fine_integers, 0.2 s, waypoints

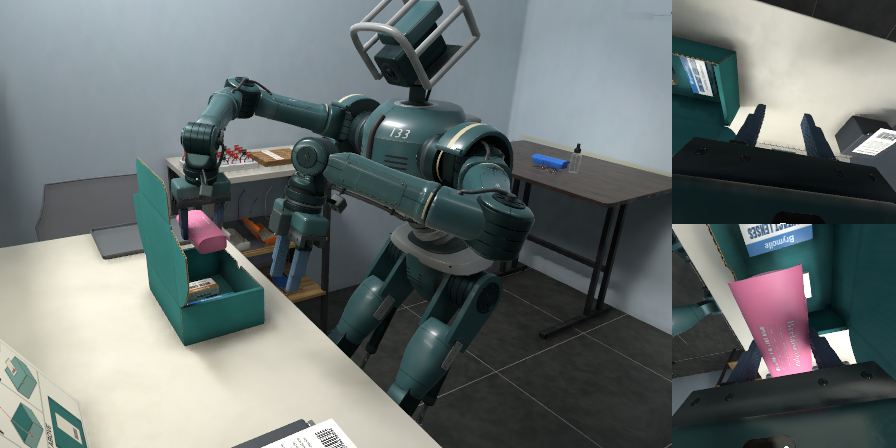R 522 -92 936, 0 -17 -99, 100 0 0, 62. L 486 231 962, 26 0 -97, 1 100 0, 51. Base. Camera 848 943 1374, -50 -78 -37, -85 53 3
52198,-9209,93604,21319,21385,-1842,6183,48608,23099,96225,130,28813,-13,5052,0,0,0

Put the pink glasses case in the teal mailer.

53150,-1313,90609,20912,21398,-1188,5195,48578,23093,96253,35,28809,6,5052,23,-29,-1
